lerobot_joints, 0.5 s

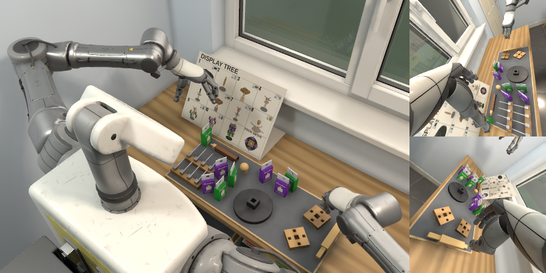R joints 39 70 -61 121 64 -36 -20, 570 -243 178, 26 -4 -97, 26 97 3, 38, tips 14 24 134, 25 79 135, 7 78 135, -10 43 71. L joints 51 85 -50 125 89 -50 3, 569 294 354, 0 0 -100, -64 77 0, 104, tips 9 10 133, 25 -112 135, 6 -113 135, -11 -113 131. Torso joints 865. Base. Camera -141 -380 1192, 51 47 -72, 63 -77 -5
{"right_j1.pos": 38.7, "right_j2.pos": 69.8, "right_j3.pos": -61.5, "right_j4.pos": 120.5, "right_j5.pos": 64.0, "right_j6.pos": -35.6, "right_j7.pos": -19.5, "right_grip.pos": 37, "right_thumb_x.pos": 14.3, "right_thumb_y.pos": 24.1, "right_thumb_z.pos": 133.7, "right_index_x.pos": 25.5, "right_index_y.pos": 78.8, "right_index_z.pos": 135.3, "right_middle_x.pos": 6.6, "right_middle_y.pos": 78.0, "right_middle_z.pos": 134.9, "right_ring_x.pos": -10.4, "right_ring_y.pos": 43.5, "right_ring_z.pos": 70.7, "left_j1.pos": 50.9, "left_j2.pos": 84.6, "left_j3.pos": -50.0, "left_j4.pos": 125.5, "left_j5.pos": 88.6, "left_j6.pos": -49.7, "left_j7.pos": 3.3, "left_grip.pos": 100, "left_thumb_x.pos": 8.8, "left_thumb_y.pos": 10.0, "left_thumb_z.pos": 133.1, "left_index_x.pos": 24.9, "left_index_y.pos": -112.4, "left_index_z.pos": 134.9, "left_middle_x.pos": 6.5, "left_middle_y.pos": -112.6, "left_middle_z.pos": 135.3, "left_ring_x.pos": -11.4, "left_ring_y.pos": -113.3, "left_ring_z.pos": 131.3, "t1.pos": 864.7, "forward.pos": 0.0, "left.pos": 0.0, "turn_left.pos": 0.0}

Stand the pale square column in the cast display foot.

{"right_j1.pos": 36.4, "right_j2.pos": 65.9, "right_j3.pos": -66.1, "right_j4.pos": 114.4, "right_j5.pos": 62.8, "right_j6.pos": -29.1, "right_j7.pos": -33.6, "right_grip.pos": 38, "right_thumb_x.pos": 13.6, "right_thumb_y.pos": 23.1, "right_thumb_z.pos": 134.2, "right_index_x.pos": 25.5, "right_index_y.pos": 79.1, "right_index_z.pos": 135.5, "right_middle_x.pos": 6.9, "right_middle_y.pos": 77.6, "right_middle_z.pos": 134.9, "right_ring_x.pos": -10.5, "right_ring_y.pos": 43.5, "right_ring_z.pos": 70.9, "left_j1.pos": 50.9, "left_j2.pos": 84.6, "left_j3.pos": -50.0, "left_j4.pos": 125.5, "left_j5.pos": 88.6, "left_j6.pos": -49.7, "left_j7.pos": 3.3, "left_grip.pos": 100, "left_thumb_x.pos": 8.8, "left_thumb_y.pos": 9.9, "left_thumb_z.pos": 133.1, "left_index_x.pos": 24.9, "left_index_y.pos": -112.5, "left_index_z.pos": 134.8, "left_middle_x.pos": 6.5, "left_middle_y.pos": -112.6, "left_middle_z.pos": 135.3, "left_ring_x.pos": -11.4, "left_ring_y.pos": -113.3, "left_ring_z.pos": 131.3, "t1.pos": 864.7, "forward.pos": 0.1, "left.pos": 0.0, "turn_left.pos": 0.0}
